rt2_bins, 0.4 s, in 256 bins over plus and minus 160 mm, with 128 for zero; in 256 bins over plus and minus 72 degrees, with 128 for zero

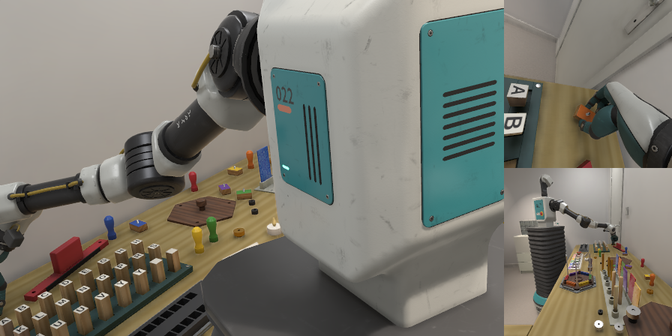R 422 -652 20, 0 0 -100, 100 -1 0, 12, tips 15 27 124, 15 64 125, 7 44 66, -10 40 58, -21 40 53. Base. Camera 292 363 546, -40 -86 -32, -89 44 -10

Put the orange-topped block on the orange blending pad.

0 127 149 169 128 128 132 255 128 128 128 128 128 128 128 129 126 127 129 127 128 128 127 128 128 128
